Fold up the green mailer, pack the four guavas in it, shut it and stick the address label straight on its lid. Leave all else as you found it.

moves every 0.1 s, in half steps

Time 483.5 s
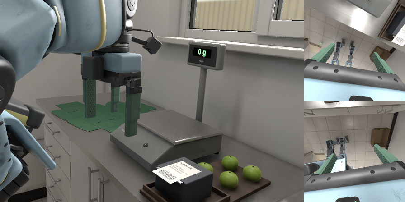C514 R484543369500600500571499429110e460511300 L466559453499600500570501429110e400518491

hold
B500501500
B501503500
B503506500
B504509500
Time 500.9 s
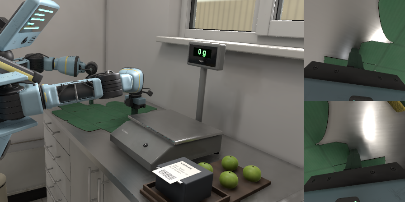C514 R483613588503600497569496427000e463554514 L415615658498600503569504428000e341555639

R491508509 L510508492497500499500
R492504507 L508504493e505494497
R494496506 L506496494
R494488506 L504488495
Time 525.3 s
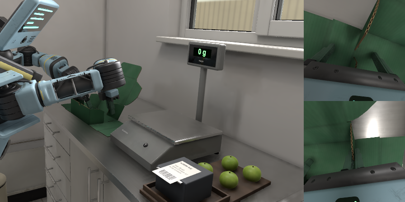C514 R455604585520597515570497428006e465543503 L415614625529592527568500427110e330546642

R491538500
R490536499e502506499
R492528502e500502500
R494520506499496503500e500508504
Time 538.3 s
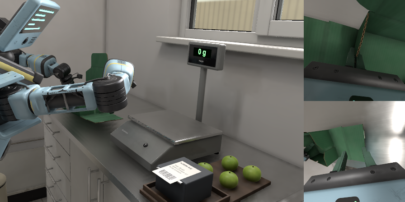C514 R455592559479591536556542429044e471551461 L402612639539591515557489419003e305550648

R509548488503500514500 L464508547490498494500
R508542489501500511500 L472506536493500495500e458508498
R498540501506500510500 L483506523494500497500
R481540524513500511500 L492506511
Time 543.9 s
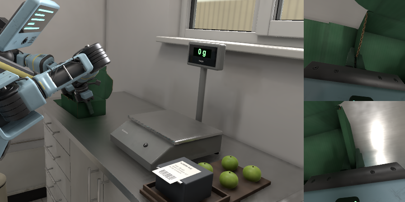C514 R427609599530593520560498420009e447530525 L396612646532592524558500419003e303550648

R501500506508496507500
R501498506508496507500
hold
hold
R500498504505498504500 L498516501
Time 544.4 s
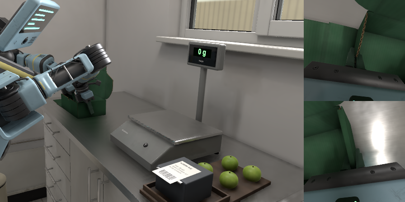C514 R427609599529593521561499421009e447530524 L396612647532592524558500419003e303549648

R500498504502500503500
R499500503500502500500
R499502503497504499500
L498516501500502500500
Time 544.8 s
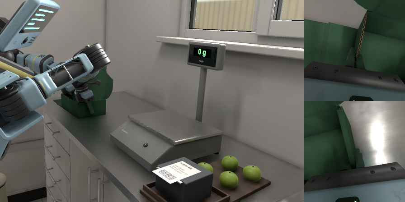C514 R427609599530593520560497420009e447530525 L396612647532592524558500419003e303550648

hold
hold
R513502507498504488521
R526502510498506476500
R532498512499510469500
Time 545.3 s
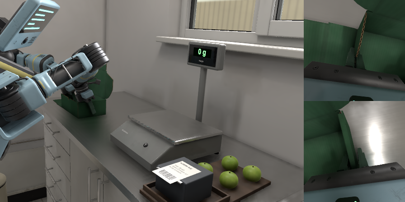C514 R430609600538591519559492419027e444530527 L396612647532592524558500419003e303550648

R525494509500510470500
R514504504499506482500
R505518502
R501526502499500498500
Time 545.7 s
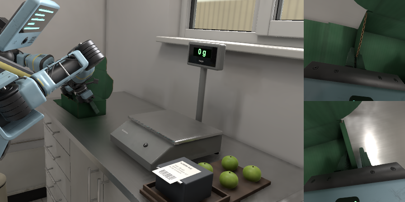C514 R433608601551584517553485417030e439529531 L396612647532592524558501419003e303549648

R501532502
R503538501
R503542501
hold
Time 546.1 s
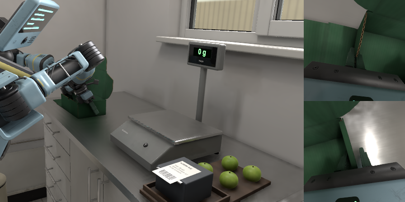C514 R432609601549586516554485417030e440530531 L396612647532592524558501419003e303549648

hold
R505526502e489500509
R505512502
R506498503
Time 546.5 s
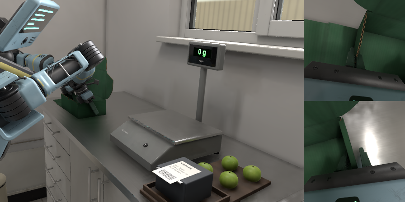C514 R432609601548586515554485417030e440529531 L396612647532592524558501419003e303550648

R504490503503498494500
R494494501504496507500
R482504496503494521500
R476510495501492527500
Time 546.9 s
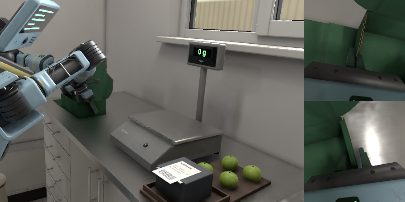C514 R431609601542589518557489418030e442529528 L396612647532592524558500419003e303550648

R476510495501492527500
R485506497501494518500
hold
hold
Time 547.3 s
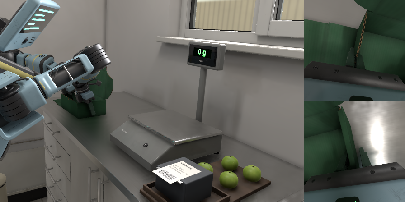C514 R427610600530593520561498421030e447531525 L396612647532592524558500419003e303550648

R501502502
hold
hold
R500502500
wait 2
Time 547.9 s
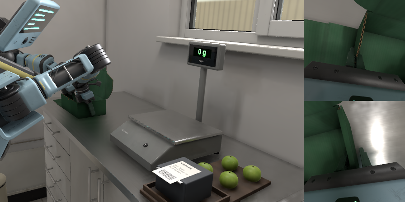C514 R427610599530593520561498421030e447531525 L396612647532592524558500419003e303550648

hold
R501502502500500500470 L498516501500502500540
L497512499500502500540
L490486494500502500533
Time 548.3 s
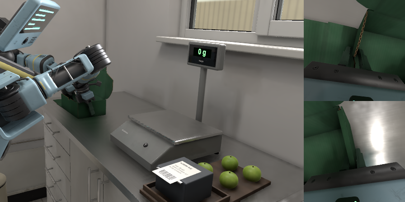C514 R428610600530593520561498421010e447531525 L396613646532592523558501418032e303550648

R500500500 L482458487e475480496
L474428482501500497500e470470491
L473414476499500498500e465466490
L484420475488500500500e479472491
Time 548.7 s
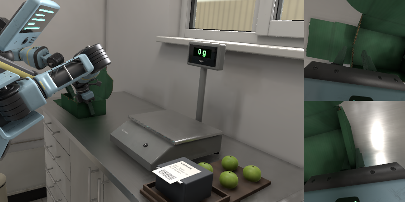C514 R427610600530593520561498421009e447531525 L390597642533592522558499418044e297544646

L496436477479498500500e494480494
L507460484479498500500
R503502498 L511480491482498501500
R510500490501500502500 L512488493482498501500
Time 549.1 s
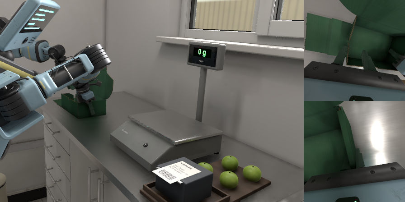C514 R428610599529593520561498421009e447531525 L392589639532594509559487420044e297541645

R519500480502498503500 L512488493484500500500
R529500475504498503500 L512490493483500498500
R534500470505498504500 L512492493483498498500
R540500464505498504500 L513494495484498500500
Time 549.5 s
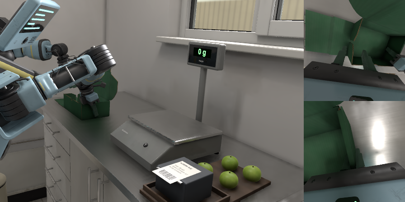C514 R434610593527593523563501422009e453531517 L394587638532595497560477423044e299542646

R546500459505496504500e536496441 L513494495484500500500
R553500452505496504500 L510498494484500500500
R557500446505496504500 L507502496484498500500
R562500443505496504500 L506504499484498500500
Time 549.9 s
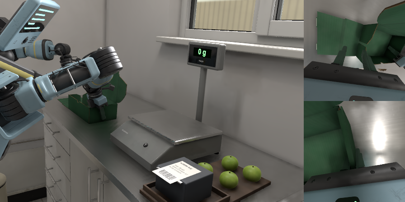C514 R444610583524593527565505424009e461531502 L396587637532594486560469427044e301543646

R564500442505496504500e533512415 L506506499486500499500
R562500443503496505500e529516413 L504514500486500499500
R560500444503496505500e531538412 L501520502486500499500
R554502449505496504500 L497528504486500499500
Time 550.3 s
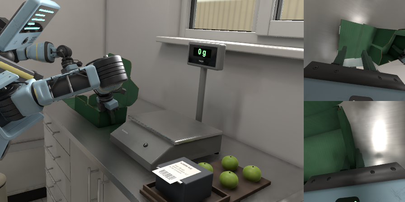C514 R459610569519593531568510427009e468536483 L397590637532591475560459431044e302546647

R549502457504498503500 L494534506488500500500
R541502463503498505500 L492536507490500499500
R534502467503498505500 L492534507490500499500e492514502
R528502473503498505500 L494530506490500499500
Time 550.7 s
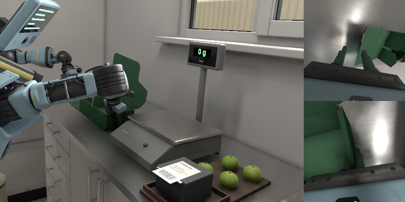C514 R468610561515593534569514429009e470541469 L396597638533589467560454435044e300551648

R524502477503500505500 L494526506493500499500
R514502488 L494526506496500500500
L499522503495500498500
L514528488489500492500
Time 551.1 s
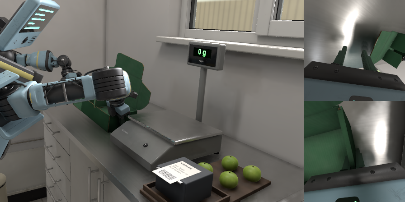C514 R470610559514593535569516429009e470543464 L395603638534586463559449437044e299554648

L527534471486500487500
L533528465488500486500
L533510468490500490500
L529472470494500494500
